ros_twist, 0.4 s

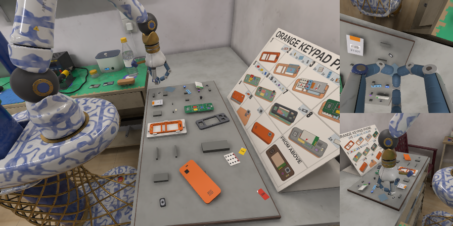R 427 210 65, 3 3 -100, 41 91 4, 9, tips 0 -15 131, 9 5 130, -9 5 130. Base. Camera 373 -513 453, 8 77 -63, 97 -21 -12

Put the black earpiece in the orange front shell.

twist: {linear: {x: -0.009, y: -0.015, z: -0.008}, angular: {x: -0.03, y: 0.01, z: 0.27}}
gripper: {position: 0.015}
thumb: {thumb_x: 0.000, thumb_y: -0.003, thumb_z: 0.005}
index: {index_x: 0.012, index_y: 0.007, index_z: 0.010}
middle: {middle_x: -0.010, middle_y: 0.008, middle_z: 0.007}
cmd_vel: {linear: {x: 0.000, y: 0.000}, angular: {z: 0.000}}
